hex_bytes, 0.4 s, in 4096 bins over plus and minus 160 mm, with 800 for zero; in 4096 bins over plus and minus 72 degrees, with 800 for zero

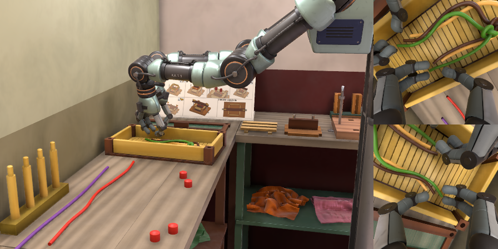R -122 414 1520, -9 96 -28, -96 -15 -22, 22, tips 0 -20 130, 12 19 131, -12 19 130. L -110 411 1426, 11 96 24, 64 12 -76, 21, tips 0 20 129, 12 -19 131, -12 -18 130. Base. Camera 1278, 0 26 97, 100 0 0

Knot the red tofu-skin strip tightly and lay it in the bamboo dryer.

7305BD69686C6B2A38CF080080080080080080080080080072C8D56DC7397AABF5D0480080E8008008008008007E8801800800800
